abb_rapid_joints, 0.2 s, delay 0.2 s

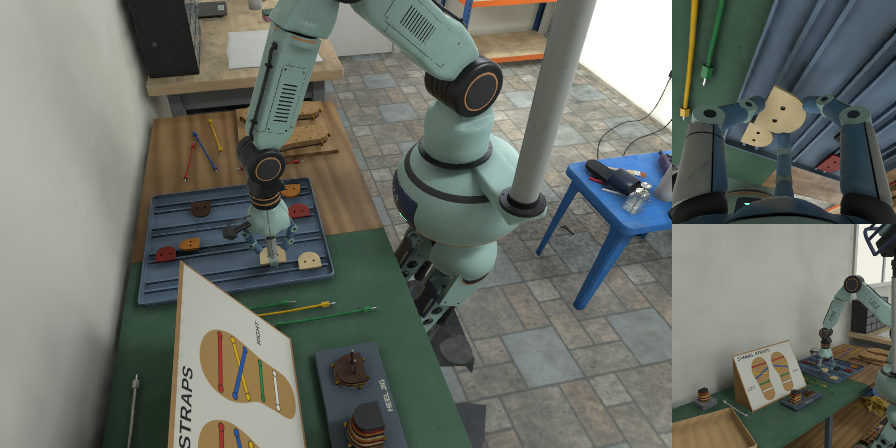R joints -12 38 116 -3 21 108, 425 94 52, 1 0 -100, -6 -100 0, 47, tips 0 -32 146, 27 16 146, -27 15 146. Torso joints 311. Base. Camera 460 800 797, -18 -70 -69, -97 24 0
MoveAbsJ [-12.0,37.6,115.7,-3.0,21.5,108.0], vmax, fine, tool0;
g_MoveTo 46.9;
Set_thumb [0.0,-32.2,145.9];
Set_index [27.0,16.0,145.8];
Set_middle [-26.8,15.2,145.8];
Set_torso [311.1];
Set_base [0.0,0.0,0.0];

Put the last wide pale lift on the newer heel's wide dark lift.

MoveAbsJ [-16.0,28.4,116.7,-2.6,29.8,102.6], vmax, fine, tool0;
g_MoveTo 31.9;
Set_thumb [0.0,-13.5,139.1];
Set_index [3.9,2.5,135.3];
Set_middle [-3.6,2.0,135.2];
Set_base [-0.1,0.0,0.0];
